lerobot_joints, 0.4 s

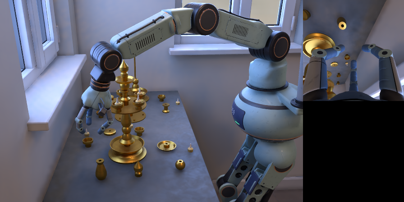R joints -26 59 46 -15 59 46, 675 282 178, 27 -8 -96, 94 -22 28, 49, tips 0 -33 146, 28 16 147, -28 17 147. Torso joints 308. Base. Camera 521 1183 648, -5 -92 -39, -100 5 -1
{"j1.pos": -26.1, "j2.pos": 59.4, "j3.pos": 46.1, "j4.pos": -15.4, "j5.pos": 58.5, "j6.pos": 45.9, "grip.pos": 34, "thumb_x.pos": 0.0, "thumb_y.pos": -32.9, "thumb_z.pos": 146.3, "index_x.pos": 28.0, "index_y.pos": 16.3, "index_z.pos": 146.9, "middle_x.pos": -27.6, "middle_y.pos": 16.5, "middle_z.pos": 146.7, "t1.pos": 307.8, "forward.pos": 0.0, "left.pos": 0.0, "turn_left.pos": 0.0}

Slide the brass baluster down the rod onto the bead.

{"j1.pos": -29.1, "j2.pos": 61.8, "j3.pos": 52.9, "j4.pos": -16.8, "j5.pos": 50.1, "j6.pos": 49.9, "grip.pos": 35, "thumb_x.pos": 0.0, "thumb_y.pos": -32.9, "thumb_z.pos": 146.3, "index_x.pos": 27.3, "index_y.pos": 16.3, "index_z.pos": 146.8, "middle_x.pos": -28.2, "middle_y.pos": 16.3, "middle_z.pos": 146.9, "t1.pos": 307.8, "forward.pos": 0.0, "left.pos": 0.0, "turn_left.pos": 0.0}
